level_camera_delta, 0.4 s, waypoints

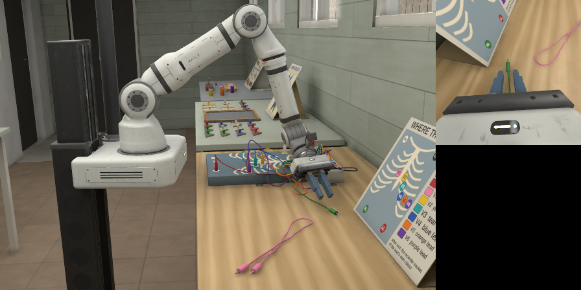R 291 467 1320, 27 62 -74, -94 1 -34, 21. Base. Camera 1312, -1 23 97, 100 3 0

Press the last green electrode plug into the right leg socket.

R514528467500499500500
